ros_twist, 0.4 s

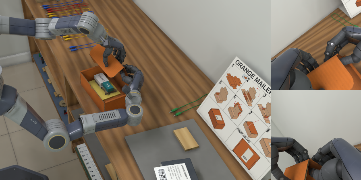R 618 -60 997, -22 97 -4, 91 22 34, 1, tips 15 36 124, 22 52 124, 2 53 123, -12 54 120, -28 53 108. L 591 -16 1006, -4 0 -100, -99 -12 4, 45, tips 12 -14 124, 21 -74 125, 4 -74 125, -12 -73 122, -28 -72 109. Base. Camera 130 -1164 1925, 34 68 -65, 91 -41 4

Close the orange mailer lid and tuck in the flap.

right_twist: {linear: {x: -0.073, y: -0.009, z: -0.044}, angular: {x: -0.01, y: -0.58, z: 0.16}}
right_gripper: {position: 0.000}
right_thumb: {thumb_x: 0.000, thumb_y: 0.000, thumb_z: 0.000}
right_index: {index_x: 0.000, index_y: 0.000, index_z: 0.000}
right_middle: {middle_x: 0.000, middle_y: 0.000, middle_z: 0.000}
right_ring: {ring_x: 0.000, ring_y: 0.000, ring_z: 0.000}
right_little: {little_x: 0.000, little_y: 0.000, little_z: 0.000}
left_twist: {linear: {x: -0.067, y: -0.009, z: -0.065}, angular: {x: 0.07, y: -0.62, z: 0.00}}
left_gripper: {position: 0.042}
left_thumb: {thumb_x: 0.002, thumb_y: 0.005, thumb_z: 0.002}
left_index: {index_x: 0.000, index_y: 0.000, index_z: 0.000}
left_middle: {middle_x: 0.000, middle_y: 0.000, middle_z: 0.000}
left_ring: {ring_x: 0.000, ring_y: 0.000, ring_z: 0.000}
left_little: {little_x: 0.000, little_y: 0.000, little_z: 0.000}
cmd_vel: {linear: {x: 0.000, y: 0.000}, angular: {z: 0.000}}
